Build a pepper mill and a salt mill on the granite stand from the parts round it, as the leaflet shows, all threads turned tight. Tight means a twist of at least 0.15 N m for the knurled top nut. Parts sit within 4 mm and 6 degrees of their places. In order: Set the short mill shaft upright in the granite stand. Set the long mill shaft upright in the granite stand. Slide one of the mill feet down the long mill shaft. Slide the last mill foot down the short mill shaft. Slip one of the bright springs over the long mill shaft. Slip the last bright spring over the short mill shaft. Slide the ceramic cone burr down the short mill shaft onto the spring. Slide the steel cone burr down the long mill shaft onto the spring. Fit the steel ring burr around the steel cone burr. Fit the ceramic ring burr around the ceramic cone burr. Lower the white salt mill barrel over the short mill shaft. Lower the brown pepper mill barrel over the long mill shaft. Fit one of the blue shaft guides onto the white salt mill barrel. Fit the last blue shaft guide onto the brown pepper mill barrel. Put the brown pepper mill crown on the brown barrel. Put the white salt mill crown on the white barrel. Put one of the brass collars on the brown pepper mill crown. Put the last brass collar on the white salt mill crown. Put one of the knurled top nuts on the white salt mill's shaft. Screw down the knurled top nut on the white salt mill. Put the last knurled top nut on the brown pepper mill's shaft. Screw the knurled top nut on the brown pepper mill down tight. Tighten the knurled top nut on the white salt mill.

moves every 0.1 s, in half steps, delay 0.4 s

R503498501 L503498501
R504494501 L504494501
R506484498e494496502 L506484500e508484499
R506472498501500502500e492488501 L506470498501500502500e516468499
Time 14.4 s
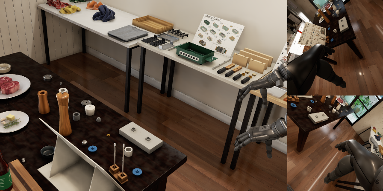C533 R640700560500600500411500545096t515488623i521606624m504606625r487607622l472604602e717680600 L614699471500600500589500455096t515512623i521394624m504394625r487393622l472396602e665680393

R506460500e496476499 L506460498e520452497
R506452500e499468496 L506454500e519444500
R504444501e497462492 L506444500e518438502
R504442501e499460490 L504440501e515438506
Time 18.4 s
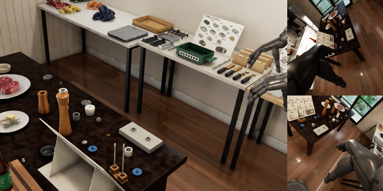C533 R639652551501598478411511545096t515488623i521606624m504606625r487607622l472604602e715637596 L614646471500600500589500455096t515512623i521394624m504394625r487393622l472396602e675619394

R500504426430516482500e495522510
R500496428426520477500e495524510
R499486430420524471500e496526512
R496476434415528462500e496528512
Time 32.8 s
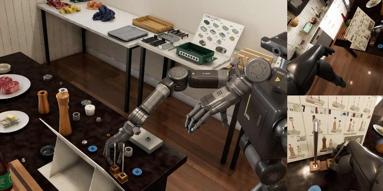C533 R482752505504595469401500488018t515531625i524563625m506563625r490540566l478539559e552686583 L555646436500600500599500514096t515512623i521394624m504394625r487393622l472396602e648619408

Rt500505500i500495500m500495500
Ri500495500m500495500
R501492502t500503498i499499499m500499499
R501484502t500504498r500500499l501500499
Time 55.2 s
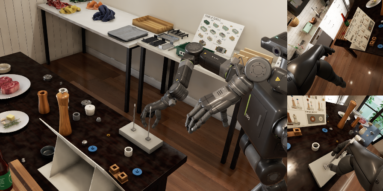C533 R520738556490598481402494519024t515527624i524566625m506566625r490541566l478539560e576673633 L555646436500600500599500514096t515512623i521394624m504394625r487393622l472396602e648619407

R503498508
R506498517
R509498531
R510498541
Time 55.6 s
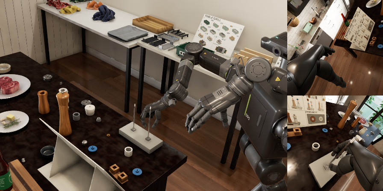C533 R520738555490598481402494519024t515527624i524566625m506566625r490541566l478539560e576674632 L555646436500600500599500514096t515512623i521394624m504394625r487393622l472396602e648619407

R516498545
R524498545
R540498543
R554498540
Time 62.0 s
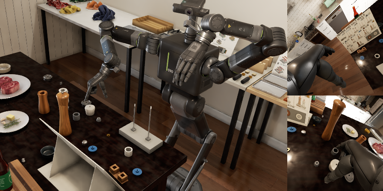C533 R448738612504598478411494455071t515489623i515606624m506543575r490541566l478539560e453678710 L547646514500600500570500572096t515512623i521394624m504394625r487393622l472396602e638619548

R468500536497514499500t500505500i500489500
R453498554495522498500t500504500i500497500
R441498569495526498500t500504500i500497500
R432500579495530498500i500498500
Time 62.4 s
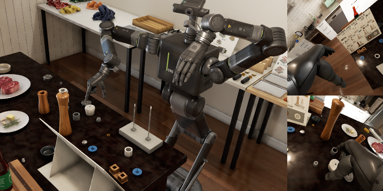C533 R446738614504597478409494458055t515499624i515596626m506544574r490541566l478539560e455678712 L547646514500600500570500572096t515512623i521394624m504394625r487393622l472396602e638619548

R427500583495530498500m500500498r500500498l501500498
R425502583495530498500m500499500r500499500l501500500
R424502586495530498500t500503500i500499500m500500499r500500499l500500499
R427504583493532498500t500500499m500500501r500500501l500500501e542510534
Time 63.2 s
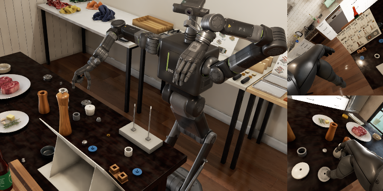C533 R419739644497595470400496496045t515506624i515588626m506544573r490540565l479539559e472681733 L547646514500600500570500572096t515512623i521394624m504394625r487393622l472396602e638619548

R428508580492538501500e511508507
R429508582494538500500
R430508579494538502500
R431510577492538503500
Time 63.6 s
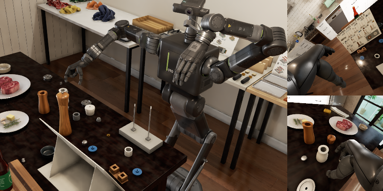C533 R405740660489593466403496522046t515505624i515589626m506544574r490540566l478539560e477683737 L547646514500600500570500572096t515512623i521394624m504394625r487393622l472396602e638619548

R430514577492536503500
R428516580494534502500
R428518580495532504500
R430520579496532506500
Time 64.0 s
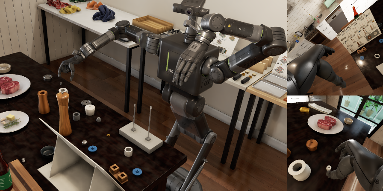C533 R390742677479591465412498547046t515505624i515589626m506544574r490540566l478539560e477683737 L547646514500600500570500572096t515512623i521394624m504394625r487393622l472396602e638619548

R430522579496534506500
R433522574495534504500
R439522568497530503500
R449520554497524503500
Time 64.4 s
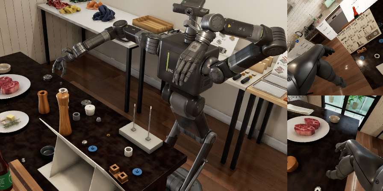C533 R375747694469589466425499566046t515505624i515589626m506544574r490540566l478539560e473682733 L547646514500600500570500572096t515512623i521394624m504394625r487393622l472396602e638619548

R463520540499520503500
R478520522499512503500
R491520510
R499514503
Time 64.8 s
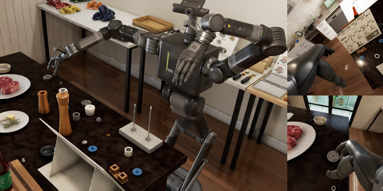C533 R362751709461587471440500580046t515505624i515589626m506544574r490540566l478539560e465681726 L547646514500600500570500572096t515512623i521394624m504394625r487393622l472396602e638619548

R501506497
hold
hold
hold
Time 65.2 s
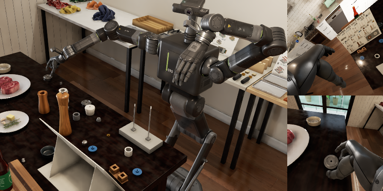C533 R358755712458587472445500583046t515505624i515589626m506544574r490540566l478539560e462681723 L547646514500600500570500572096t515512623i521394624m504394625r487393622l472396602e638619548

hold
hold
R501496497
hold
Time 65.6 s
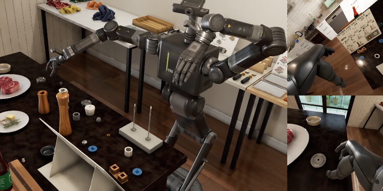C533 R358756712458587472445500583046t515505624i515589626m506544574r490540566l478539560e461681722 L547646514500600500570500572096t515512623i521394624m504394625r487393622l472396602e638619548

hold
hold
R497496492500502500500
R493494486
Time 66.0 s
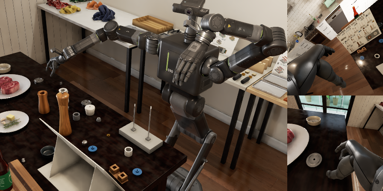C533 R358756712458587472445500583046t515505624i515589626m506544574r490540566l478539560e462681722 L547646514500600500570500572096t515512623i521394624m504394625r487393622l472396602e638619548

R484490474
R476488466
R466484452
R461484448
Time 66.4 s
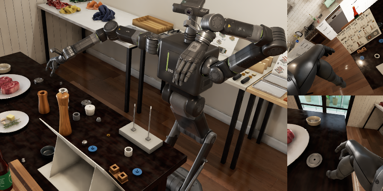C533 R358756711458587472445500584046t515505624i515589626m506544574r490540566l478539560e461681722 L547646514500600500570500572096t515512623i521394624m504394625r487393622l472396602e638619548

R466492450
R475502464
R487510481
R495510493
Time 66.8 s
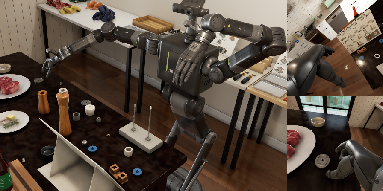C533 R352753704458587472445500584046t515505624i515589626m506544574r490540566l478539560e457681717 L547646514500600500570500572096t515512623i521394624m504394625r487393622l472396602e638619548

R502508499
hold
hold
hold
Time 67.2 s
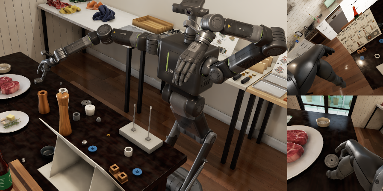C533 R348755698458587473446500584046t515505624i515589626m506544574r490540566l478539560e452683708 L547646514500600500570500572096t515512623i521394624m504394625r487393622l472396602e638619548

R496500501
R491506503
R483516506
R479522507501500502500
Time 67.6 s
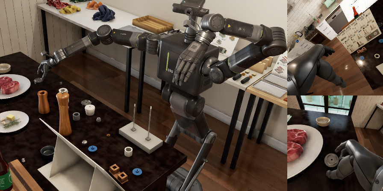C533 R348756698458587473445500584046t515505624i515589626m506544574r490540566l478539560e452683707 L547646514500600500570500572096t515512623i521394624m504394625r487393622l472396602e638619548

R485528505
R494528502
R500522500e492512477
R502516499
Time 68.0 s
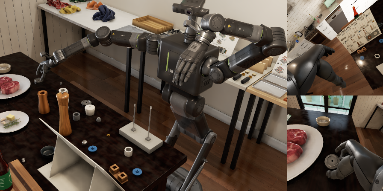C533 R345759699458586472445500584046t515505624i515589626m506544574r490540566l478539560e450686703 L547646514500600500570500572096t515512623i521394624m504394625r487393622l472396602e638619548

R502506499
hold
hold
hold
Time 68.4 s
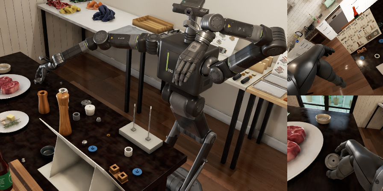C533 R343764700458586473445500584046t515505624i515589626m506544574r490540566l478539560e449689698 L547646514500600500570500572096t515512623i521394624m504394625r487393622l472396602e638619548

hold
hold
R503496501
hold
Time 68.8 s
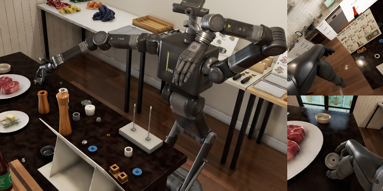C533 R344765700458586473445500584046t515505624i515589626m506544574r490540566l478539560e449689698 L547646514500600500570500572096t515512623i521394624m504394625r487393622l472396602e639619548

R502496499
hold
hold
Rt500506500i500497499
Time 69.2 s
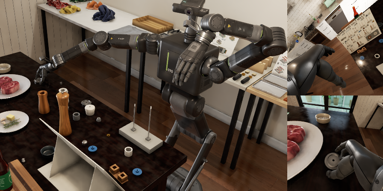C533 R344765700458586473445500584046t515505624i515589626m506544574r490540566l478539560e449689698 L547646514500600500570500572096t515512623i521394624m504394625r487393622l472396602e638619548

hold
Rt500505500i500495500
Rt500505500i500493500
hold
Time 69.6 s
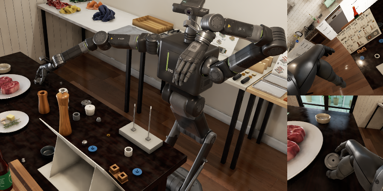C533 R344765700458586473445500584044t515506624i515588625m506544574r490540566l478539560e449689698 L547646514500600500570500572096t515512623i521394624m504394625r487393622l472396602e638619548

Rt500499500i500499500
Rt500506500i500494500m500500499r500500499l501500499
Rt501513499i501487499m500500497r500500497l501500497
Rt501518498i501482498
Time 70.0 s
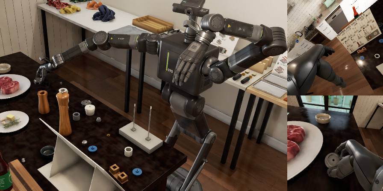C533 R344765700458586473445500584037t515511624i515582625m506544574r490540566l478539560e449689698 L547646514500600500570500572096t515512623i521394624m504394625r487393622l472396602e638619548

Rm500500497r500500497l501500497
R502492499t501519498i502482498m500500497r500500497l500500498
R504482499m500500497l500500498
R508474493500496500500m500500497r500500497l500500498
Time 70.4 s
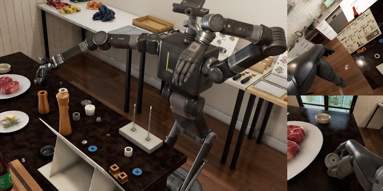C533 R344765700458586473445500584035t515512624i515581625m506544572r490540564l479539557e449689698 L547646514500600500570500572096t515512623i521394624m504394625r487393622l472396602e638619548

R519470483500490500500m500500497l500501498
R538466468500480500500i501481497m500500497r500500497l500501498
R554460454500470500500
R565454443500464500500m500500497r499501498l500501498
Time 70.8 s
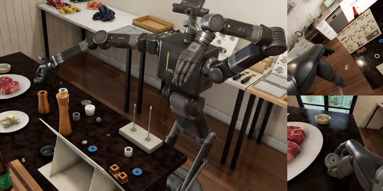C533 R344763700458586473445500584035t515513624i516581625m506544569r490540561l479539555e449688699 L547646514500600500570500572096t515512623i521394624m504394625r487393622l472396602e638619548

R569452438500460500500
R571452435500458500500
R570454433499456498500m500501499r500501499l500501499
R572454433499456498500
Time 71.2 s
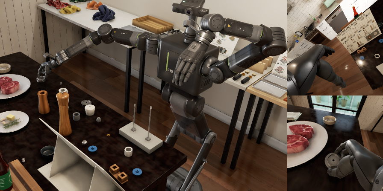C533 R353755691464587466431499572035t515512624i515581625m506544565r490540558l479541552e456681714 L547646514500600500570500572096t515512623i521394624m504394625r487393622l472396602e638619548

R572454433499456498500
R570452433500458500500r500502499
R569452431500458500500
R571454431499458498500
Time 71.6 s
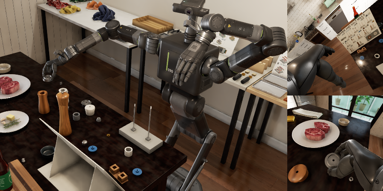C533 R368746678475587457413499549035t515512625i515581625m506545563r490542556l478542551e465681727 L547646514500600500570500572096t515512623i521394624m504394625r487393622l472396602e638619548

R573454430499458498500
R576454427499458498500
R577454424500458500500
R579456422499458498500e508508504
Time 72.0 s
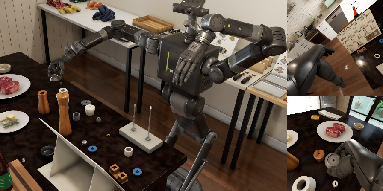C533 R382737665488587452403499523035t515512625i515581625m506545563r490543556l478542551e472681732 L547646514500600500570500572096t515512623i521394624m504394625r487393622l472396602e638619548

R580458419499458498500
R580460419499458498500
R581464421500458500500
R576468425500460500500
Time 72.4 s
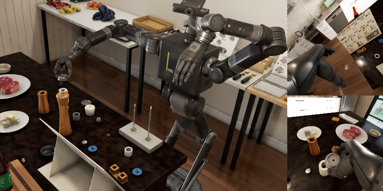C533 R399728650502587451400499494035t515512625i515581625m506545563r490543556l478542551e474681735 L547646514500600500570500572096t515512623i521394624m504394625r487393622l472396602e638619548

R569474431499458498500
R550482449499468498500
R524490472
R507496491500496500500
